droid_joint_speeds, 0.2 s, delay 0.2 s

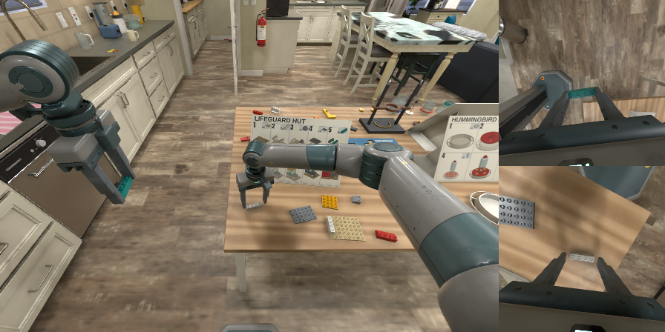R joints 73 16 -96 87 -106 79 57, 599 -19 41, -1 0 -100, -28 96 0, 78. L joints 105 62 -88 132 -74 97 -14, 432 300 347, 0 0 -100, 100 8 0, 63. Torso joints 763. Base. Head 0 45. Camera 137 2 711, 71 0 -71, 0 -100 0

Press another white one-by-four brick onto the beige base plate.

[-0.01, 0.00, -0.01, -0.01, -0.01, -0.01, 0.00, 0.39, 0.00, 0.00, 0.00, 0.00, 0.00, 0.00, 0.00, 0.59, 0.000, 0.000, 0.000, 0.00, 0.00, 0.00]
